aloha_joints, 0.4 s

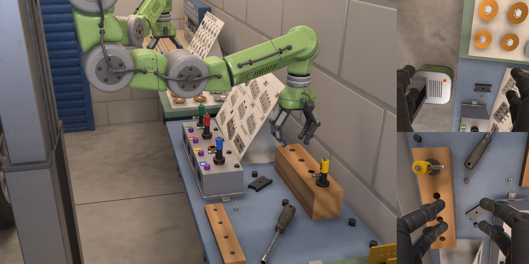R joints -9 6 59 39 132 132 -39, 561 -119 198, -2 0 -100, -100 0 2, 47, tips 18 -32 146, 18 31 146, -18 31 147, -18 -31 147. L joints 60 -8 76 45 119 149 -116, 300 583 258, 0 0 -100, 100 9 0, 126, tips 18 74 147, 18 -74 147, -18 -74 147, -18 74 147. Torso joints 833. Base. Camera 131 -1096 682, 16 90 -41, 98 -18 -2
[1.054, -0.139, 1.326, 0.789, 2.079, 2.596, -2.030, 1.00, 0.018, 0.074, 0.147, 0.018, -0.074, 0.147, -0.018, -0.074, 0.147, -0.018, 0.074, 0.147, -0.155, 0.100, 1.030, 0.678, 2.309, 2.299, -0.684, 0.37, 0.018, -0.032, 0.146, 0.018, 0.031, 0.146, -0.018, 0.031, 0.147, -0.018, -0.031, 0.147, 0.833, 0.000, 0.000, 0.000]

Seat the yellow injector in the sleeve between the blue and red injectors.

[1.056, -0.140, 1.328, 0.788, 2.079, 2.597, -2.032, 1.00, 0.018, 0.074, 0.147, 0.018, -0.074, 0.147, -0.018, -0.074, 0.147, -0.018, 0.074, 0.147, -0.061, 0.391, 0.777, 0.549, 2.410, 2.129, -0.673, 0.37, 0.018, -0.031, 0.146, 0.018, 0.031, 0.146, -0.018, 0.031, 0.147, -0.018, -0.030, 0.146, 0.833, 0.000, 0.000, 0.000]
